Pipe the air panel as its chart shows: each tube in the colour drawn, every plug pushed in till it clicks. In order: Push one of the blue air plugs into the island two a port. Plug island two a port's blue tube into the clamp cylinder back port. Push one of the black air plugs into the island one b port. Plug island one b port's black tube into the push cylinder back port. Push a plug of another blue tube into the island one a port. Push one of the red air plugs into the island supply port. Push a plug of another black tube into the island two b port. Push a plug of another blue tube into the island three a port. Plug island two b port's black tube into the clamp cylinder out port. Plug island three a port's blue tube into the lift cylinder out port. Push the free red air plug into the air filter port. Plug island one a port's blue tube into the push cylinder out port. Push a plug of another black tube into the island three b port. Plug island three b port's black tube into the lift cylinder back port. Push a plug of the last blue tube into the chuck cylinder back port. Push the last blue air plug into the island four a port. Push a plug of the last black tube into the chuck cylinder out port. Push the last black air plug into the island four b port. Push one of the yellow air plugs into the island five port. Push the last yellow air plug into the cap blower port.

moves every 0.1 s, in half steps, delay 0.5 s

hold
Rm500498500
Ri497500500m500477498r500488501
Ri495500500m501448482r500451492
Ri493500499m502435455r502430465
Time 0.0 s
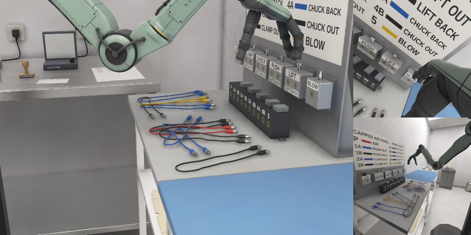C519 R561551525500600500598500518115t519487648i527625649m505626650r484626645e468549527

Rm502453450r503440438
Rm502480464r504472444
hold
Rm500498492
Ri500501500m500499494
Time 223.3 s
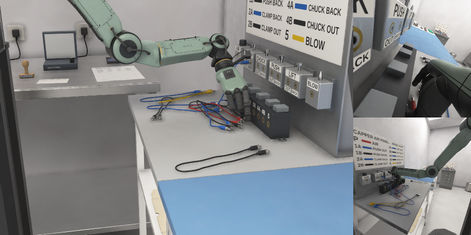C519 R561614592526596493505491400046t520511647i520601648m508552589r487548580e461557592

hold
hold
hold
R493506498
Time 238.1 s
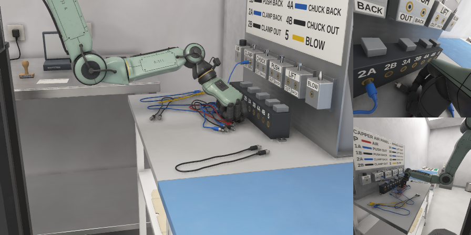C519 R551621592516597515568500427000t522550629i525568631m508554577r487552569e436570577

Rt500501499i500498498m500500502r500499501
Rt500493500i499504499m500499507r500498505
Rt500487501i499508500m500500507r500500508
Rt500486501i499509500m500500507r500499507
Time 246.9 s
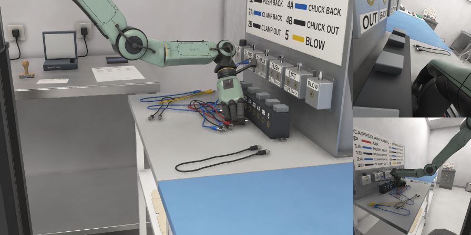C519 R558622589524597496484500401000t523541627i525568630m508553584r487549575e466554591

hold
hold
Rt501506498r500502499
hold
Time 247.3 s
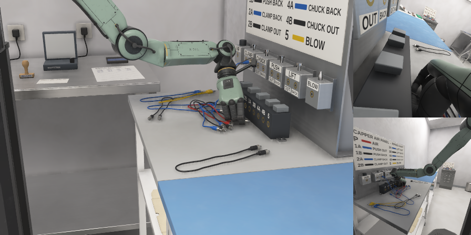C519 R558622589524597496484500401000t523541628i525567630m508553579r487549571e466554591

hold
hold
hold
hold
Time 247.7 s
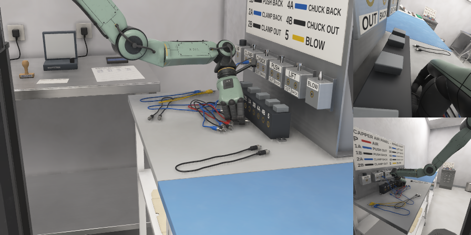C519 R558622589524597496484500401000t522541628i525567630m508554576r487550568e466554591

hold
hold
hold
R499480498
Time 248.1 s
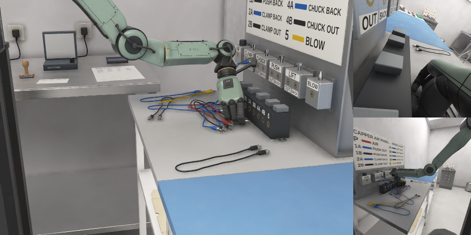C519 R558622589524597496484500401000t522541628i525567630m508554576r487552567e466554591

R493460495t501508497i501493496
R484444487504498499500t501505498i501495497
R477438480506496501500t501506498i501494497
R476432476507492499500t501507497
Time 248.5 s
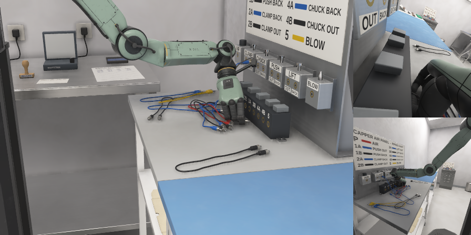C519 R558622589524597496484500401000t522541628i525567630m508554576r487552567e466554591

R481428474514486499500t501509496i501493496
R487424474519482498500
R499416473523480500500t501511496i501492496
R514412473528476500500
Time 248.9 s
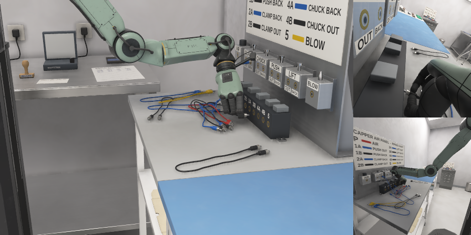C519 R557614588524597498485502401000t522542628i525567630m508554576r487552567e463556589

R539424479523478500500
R560446485516484500500
R572472494508492501500
R576490498503498500500
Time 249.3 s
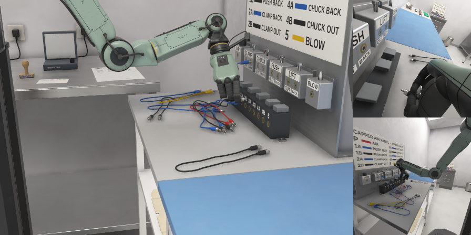C519 R552599584525596510494512401000t523541629i525566630m508554576r487552567e456561583

R564500503
R545506505
R525506503
R508502501
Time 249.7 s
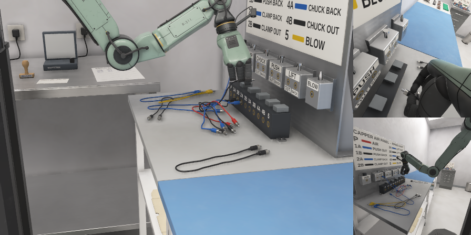C519 R560583580522593530509528405000t523542629i525567631m508554576r487552567e463558579

Rt501509495i502492496
Rt500506496i501495497m500500499
Rt501505497i501496498
Rm500501500r500499500
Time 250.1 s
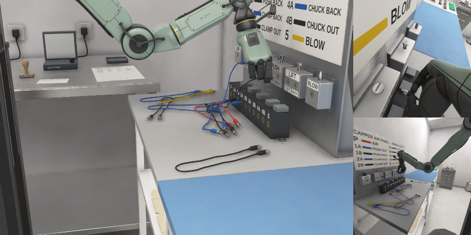C519 R573582580520593531510530405000t523542629i525567631m508554576r487552567e474550579

Rm500500501r500499501
R502498499501496502500t500505498
R504494499501492502500
R507492499501490502500
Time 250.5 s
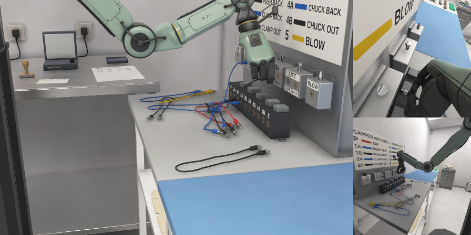C519 R574582580521593531510529405000t523542629i525567631m508554576r487552567e475550579

R508492501501492502500
R510496500500494500500t500504498i500496498
R508498501t500503499i500496499
R507500502500500500500t500504498i501495498r500500499
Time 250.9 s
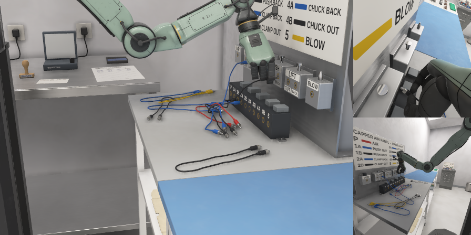C519 R575582581520593532511530405000t523542629i525567632m508554576r487551568e475550579

R504500502t501505498i501495498
Rt501507498i501494497m500500499
Rr500501500
Rt501505498i501495497m500501498r500501499
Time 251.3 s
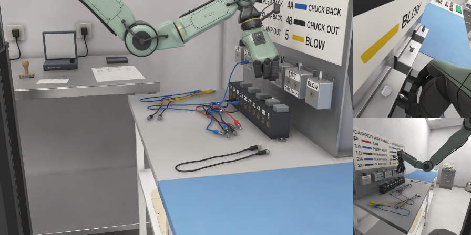C519 R576581580518593533517530406000t523546627i525563629m508554576r487551568e476548578

Rt500501500i500498500m500501498r500501498
Rt500499500i500499500m500500501r500499501
Rm500499504r500498503
Rt500501499m500498506r500498505
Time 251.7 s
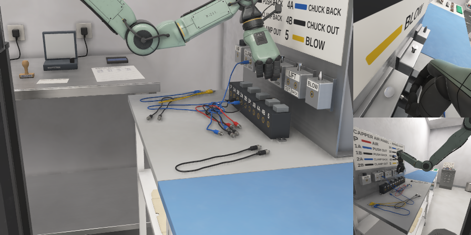C519 R577581581518593533517530406000t523547627i525562629m508554576r487551567e477548579

Rm500499505r500499504
hold
Rt500502500m500500502r500500502
Ri500498499
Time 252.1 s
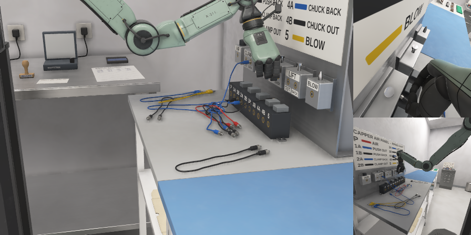C519 R577581581518593533517530406000t522547628i525562631m508555574r487552566e477548579

hold
hold
hold
hold
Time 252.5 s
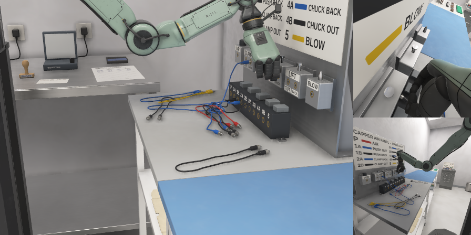C519 R577581581518593533517530406000t522546628i525562630m508553581r487550572e477548579

hold
hold
hold
hold
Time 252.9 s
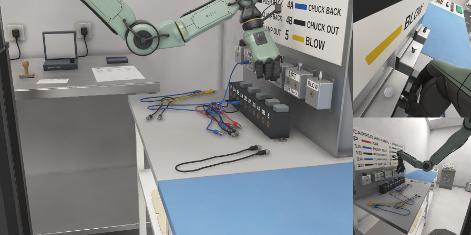C519 R577581581518593533517530406000t522546628i525562631m508553582r487550573e477548579

hold
hold
hold
hold
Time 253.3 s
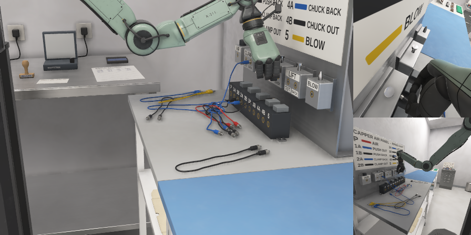C519 R577581581518593533517530406000t522546628i525562631m508553582r487550573e477548579

hold
hold
hold
hold
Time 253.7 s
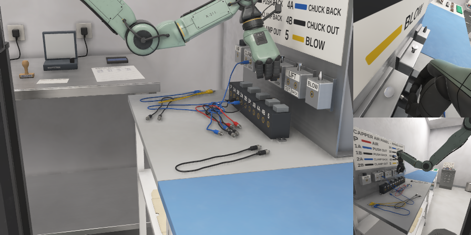C519 R577581581518593533517530406000t522546628i525562631m508553582r487550573e477548579

hold
hold
hold
hold
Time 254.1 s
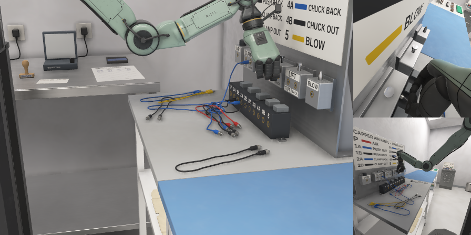C519 R577581581518593533517530406000t522546628i525562631m508553582r487550573e477548579

hold
hold
hold
hold
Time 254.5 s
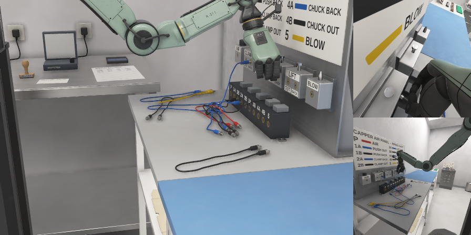C519 R577581581518593533517530406000t522546628i525562631m508553582r487550573e477548579

hold
hold
hold
hold
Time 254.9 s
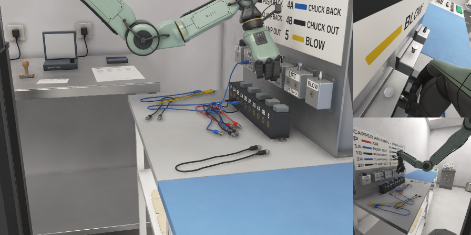C519 R577581581518593533517530406000t522546628i525562631m508553582r487550573e477548579

hold
hold
hold
hold
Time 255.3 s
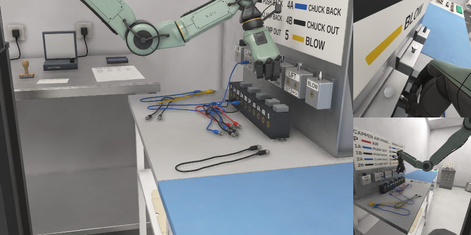C519 R577581581518593533517530406000t522546628i525562631m508553582r487550573e477548579

hold
hold
hold
hold
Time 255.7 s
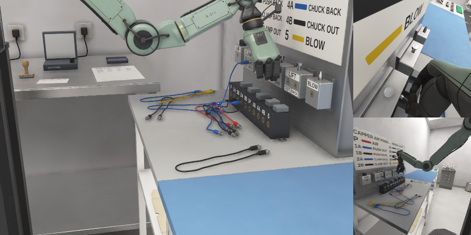C519 R577581581518593533517530406000t522546628i525562631m508553582r487550573e477548579

hold
hold
hold
hold
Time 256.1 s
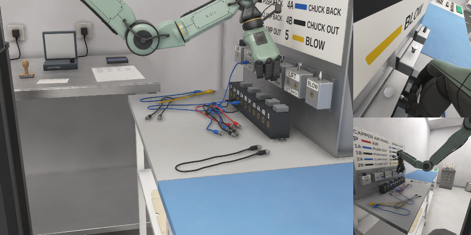C519 R577581581518593533517530406000t522546628i525562631m508553582r487550573e477548579

hold
hold
hold
hold
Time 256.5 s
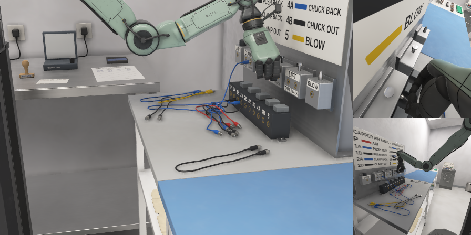C519 R577581581518593533517530406000t522546628i525562631m508553582r487550573e477548579

R489502499
R479504496t500500499i500500499m500500502r500499501
R472508497496500501500t500495500i499507500m500499504r500499504
R469512499490502500500t500491501i498512500m500498505r500499506
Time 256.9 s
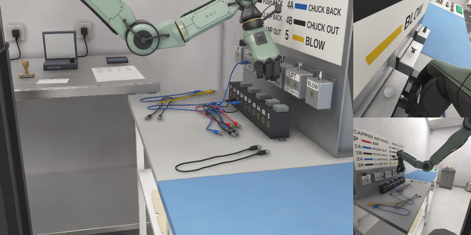C519 R577581581518593533517530406000t522546628i525562631m508553582r487550573e477548579

R470524504482502499500t500491501i498512501m500499504r500499506
R476530509473502499500i499508500m500500503
R477534513469504497500
R480534513469504497500m500501502
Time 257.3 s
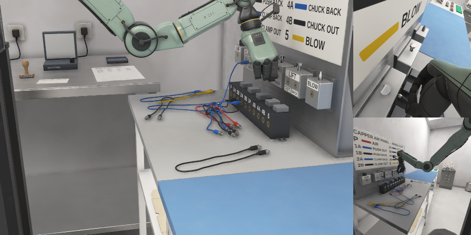C519 R575582580518593533517530406000t522546628i525562630m508552582r487550573e475549578

R486530508478502498500
R493522503487500500500
R496512501
hold
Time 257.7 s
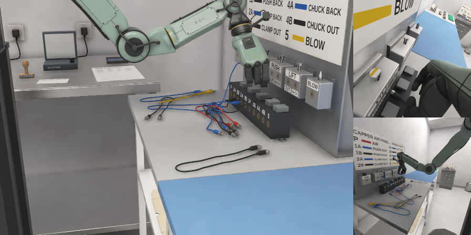C519 R569586580519596520516517403007t522537629i524575631m508551587r487548580e469554581

R500500500
hold
hold
hold
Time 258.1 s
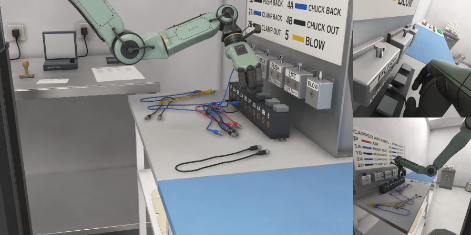C519 R566593582521598503514500401009t522536629i523576630m508552589r487548580e465556585

hold
hold
hold
hold
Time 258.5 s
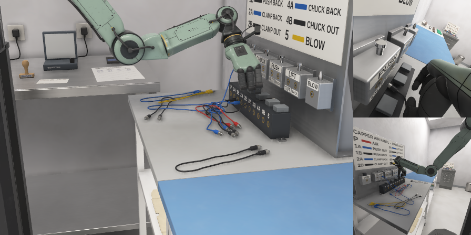C519 R565593582520598503514500401009t522536629i523576630m508552589r487548580e465556585

hold
hold
hold
hold
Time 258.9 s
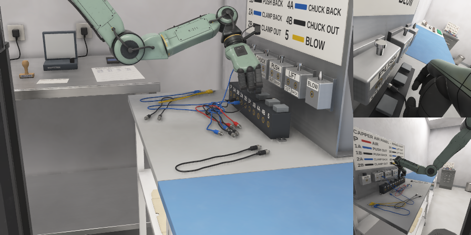C519 R565593582520598503514500401009t522536629i523576630m508552589r487548580e465556585

hold
hold
hold
hold
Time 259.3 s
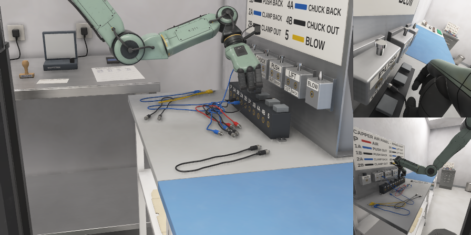C519 R565593582520598503514500401009t522536629i523576630m508552589r487548580e465556585

hold
hold
hold
hold
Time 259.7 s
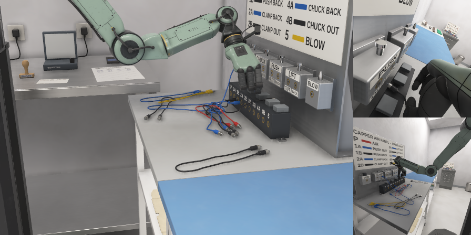C519 R565593582520598503514500401009t522536629i523576630m508552589r487548580e465556585

hold
hold
hold
hold
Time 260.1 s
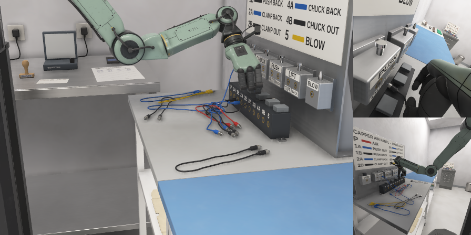C519 R565593582520598503514500401009t522536629i523576630m508552589r487548580e465556585

hold
hold
hold
hold
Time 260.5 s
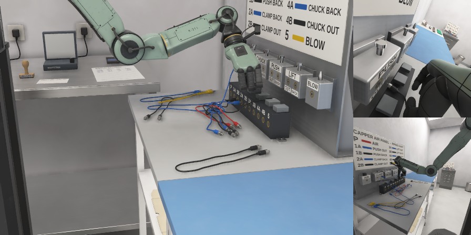C519 R565593582520598503514500401009t522536629i523576630m508552589r487548580e465556585

hold
hold
hold
hold
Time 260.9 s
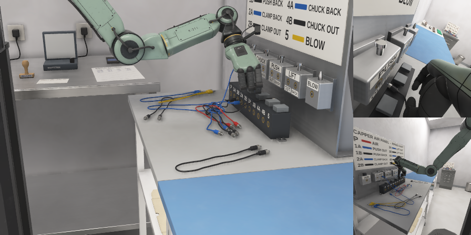C519 R565593582520598503514500401009t522536629i523576630m508552589r487548580e465556585

hold
hold
hold
hold
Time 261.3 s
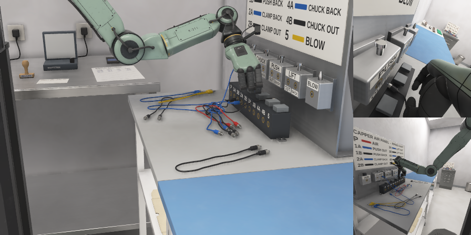C519 R565593582520598503514500401009t522536629i523576630m508552589r487548580e465556585

hold
hold
hold
hold
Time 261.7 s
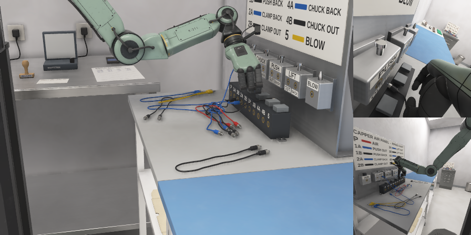C519 R565593582520598503514500401009t522536629i523576630m508552589r487548580e465556585

hold
hold
hold
hold
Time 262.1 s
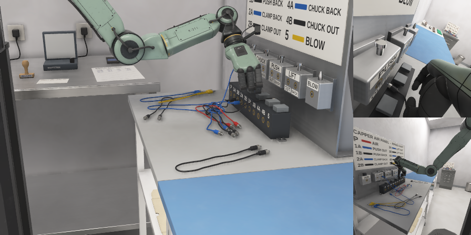C519 R565593582520598503514500401009t522536629i523576630m508552589r487548580e465556585

hold
hold
R506506501500502500500
R512514498498504501500t500503499i500498499r500500499
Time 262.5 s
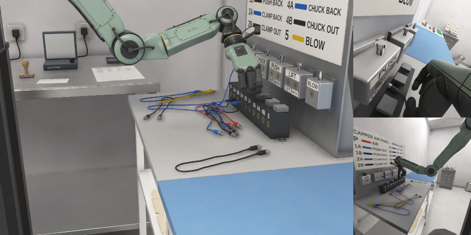C519 R565593582520598503514500401009t522536629i523576630m508552589r487548580e465556585

R514518499498504501500t500501500i500499500r500501500
R514520499t500503499i500498499r500500499
R510520500500502500500t501505498i501496498m500500497r500500497
R504518499t501507497i501493497m500500496
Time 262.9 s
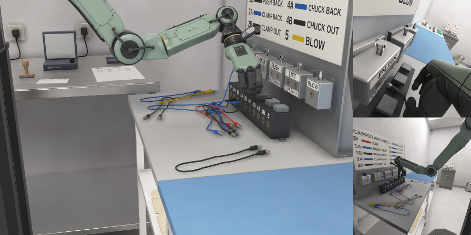C519 R565593582520598503514500401009t522536629i523576630m508552589r487548580e465556585

R503516500r500500496
R501512502t499495502i499504502m500500503r500500503
R500506500i499506503m500500503
R500502500
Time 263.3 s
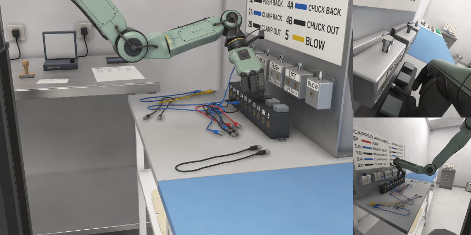C519 R568597581520598502512499401006t522538628i524575630m508552589r487549580e467554586

Rt500498501m499501501
hold
hold
Rt500504500i500497500
